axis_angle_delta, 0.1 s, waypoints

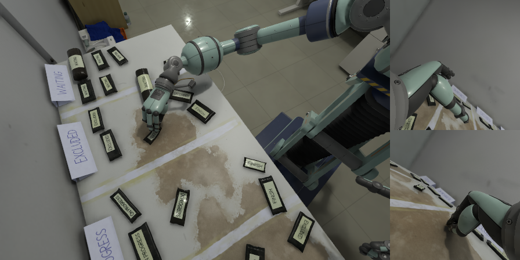R 625 -470 35, 54 25 -81, 73 35 59, 0, tips 14 28 124, 22 43 123, 6 43 123, -10 43 56. L 460 21 229, 48 -86 -17, -87 -44 -20, 96, tips 15 12 123, 21 -106 124, 4 -106 125, -13 -107 122. Camera 691 -189 577, -28 -31 -91, -74 67 0

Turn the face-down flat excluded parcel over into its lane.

right position: -0.2 -0.1 -0.3; rotation: -0.28 0.96 0.06 0.9; gripper: 0.0; thumb: 0.3 2.1 -0.6; index: -0.1 -0.5 -0.3; middle: -0.2 -0.5 -0.3; ring: 0.0 -0.1 0.1
left position: 0.0 -0.1 0.0
